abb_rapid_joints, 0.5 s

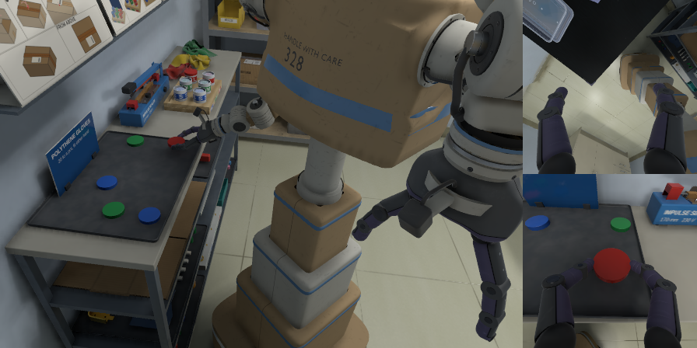R joints -45 -9 10 107 28 -4 106, 183 -470 47, 61 -63 -48, -72 -69 0, 50, tips 0 -30 146, 0 36 146. L joints -19 147 18 107 -58 45 -130, 349 399 418, 0 0 -100, 0 -100 0, 126, tips 0 75 146, 0 -74 147. Torso joints 660. Base. Camera 638 462 722, -53 -58 -62, -77 63 6
T_ROB_R: MoveAbsJ [-44.8,-8.8,9.6,106.9,28.2,-4.2,106.0], vmax, fine, tool0;
T_ROB_R: g_MoveTo 50.0;
T_ROB_R: Set_thumb [0.0,-30.5,145.6];
T_ROB_R: Set_index [0.0,36.1,146.2];
T_ROB_L: MoveAbsJ [-19.4,146.7,18.0,106.6,-57.7,45.3,-130.0], vmax, fine, tool0;
T_ROB_L: g_MoveTo 126.1;
T_ROB_L: Set_thumb [0.0,74.5,146.0];
T_ROB_L: Set_index [0.0,-74.0,146.6];
Set_torso [659.7];
Set_base [0.0,0.0,0.0];

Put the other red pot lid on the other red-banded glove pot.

T_ROB_R: MoveAbsJ [-45.7,-8.4,11.6,110.9,44.9,-13.3,112.5], vmax, fine, tool0;
T_ROB_R: g_MoveTo 35.3;
T_ROB_R: Set_thumb [0.0,-6.1,137.7];
T_ROB_R: Set_index [0.0,0.8,135.9];
T_ROB_L: MoveAbsJ [-19.3,146.7,18.0,106.6,-57.8,45.4,-130.0], vmax, fine, tool0;
Set_base [0.1,0.1,0.0];
